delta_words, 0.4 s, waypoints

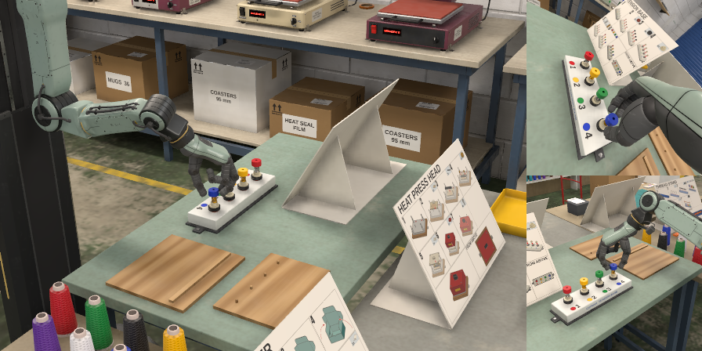R -146 890 1769, 0 100 0, 97 0 23, 31, tips 19 32 148, 31 82 150, 8 81 150, -14 48 76. Base. Camera 988, -1 43 90, 100 2 0

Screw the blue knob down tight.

R near 1 ccw 36 tipleft 1 open 1t500500500i500500500m500500500r500500503 B500500500
